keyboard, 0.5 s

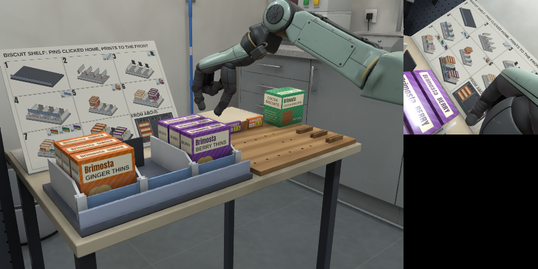R 19 221 904, -15 98 15, -88 -20 42, 10, tips 20 36 149, 21 78 150, 8 53 90, -14 48 79. Base. Camera 1151, 0 31 95, 100 1 0

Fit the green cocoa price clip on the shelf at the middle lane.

> f14 w59 k2 e16 j3 x3 thumb 0 -1 0 index 0 1 0 middle 0 1 -1 ring 1 0 1
